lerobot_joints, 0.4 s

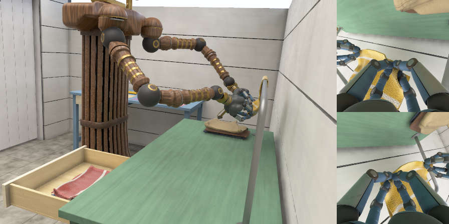R joints 36 56 -90 97 32 -34 5, 820 97 1017, 62 64 -46, 3 56 83, 8, tips 0 -15 178, 9 -1 174, 2 13 177, -12 -1 177. L joints 60 97 -129 97 57 11 12, 811 319 1017, 66 -56 -50, -14 57 -81, 5, tips 0 12 178, 8 0 176, 1 -12 178, -15 0 178. Torso joints 417. Base. Camera 928 -1515 1343, -35 91 -22, 93 37 7
{"right_j1.pos": 36.0, "right_j2.pos": 56.0, "right_j3.pos": -90.3, "right_j4.pos": 97.2, "right_j5.pos": 32.4, "right_j6.pos": -33.7, "right_j7.pos": 5.0, "right_grip.pos": 4, "right_thumb_x.pos": 0.0, "right_thumb_y.pos": -14.6, "right_thumb_z.pos": 177.5, "right_index_x.pos": 9.0, "right_index_y.pos": -1.2, "right_index_z.pos": 174.3, "right_middle_x.pos": 1.9, "right_middle_y.pos": 12.6, "right_middle_z.pos": 177.1, "right_ring_x.pos": -12.4, "right_ring_y.pos": -1.0, "right_ring_z.pos": 177.5, "left_j1.pos": 60.4, "left_j2.pos": 96.9, "left_j3.pos": -128.9, "left_j4.pos": 96.8, "left_j5.pos": 57.1, "left_j6.pos": 11.1, "left_j7.pos": 11.9, "left_grip.pos": 2, "left_thumb_x.pos": 0.0, "left_thumb_y.pos": 12.3, "left_thumb_z.pos": 177.6, "left_index_x.pos": 8.1, "left_index_y.pos": 0.4, "left_index_z.pos": 175.6, "left_middle_x.pos": 1.1, "left_middle_y.pos": -12.2, "left_middle_z.pos": 177.5, "left_ring_x.pos": -14.7, "left_ring_y.pos": 0.2, "left_ring_z.pos": 177.6, "t1.pos": 417.1, "forward.pos": 0.0, "left.pos": 0.0, "turn_left.pos": 0.0}

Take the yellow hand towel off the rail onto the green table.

{"right_j1.pos": 39.2, "right_j2.pos": 58.6, "right_j3.pos": -90.7, "right_j4.pos": 102.9, "right_j5.pos": 36.4, "right_j6.pos": -38.8, "right_j7.pos": 6.5, "right_grip.pos": 0, "right_thumb_x.pos": 0.0, "right_thumb_y.pos": -5.1, "right_thumb_z.pos": 171.7, "right_index_x.pos": 0.1, "right_index_y.pos": -0.4, "right_index_z.pos": 168.9, "right_middle_x.pos": 0.3, "right_middle_y.pos": -2.4, "right_middle_z.pos": 168.4, "right_ring_x.pos": 3.5, "right_ring_y.pos": 0.2, "right_ring_z.pos": 168.2, "left_j1.pos": 63.2, "left_j2.pos": 97.6, "left_j3.pos": -125.6, "left_j4.pos": 102.3, "left_j5.pos": 57.6, "left_j6.pos": 7.7, "left_j7.pos": 10.4, "left_grip.pos": 0, "left_thumb_x.pos": 0.0, "left_thumb_y.pos": 2.8, "left_thumb_z.pos": 172.1, "left_index_x.pos": -2.5, "left_index_y.pos": 0.1, "left_index_z.pos": 168.9, "left_middle_x.pos": -0.2, "left_middle_y.pos": 2.1, "left_middle_z.pos": 169.0, "left_ring_x.pos": 0.3, "left_ring_y.pos": 0.2, "left_ring_z.pos": 168.9, "t1.pos": 416.3, "forward.pos": -0.1, "left.pos": 0.0, "turn_left.pos": 0.0}
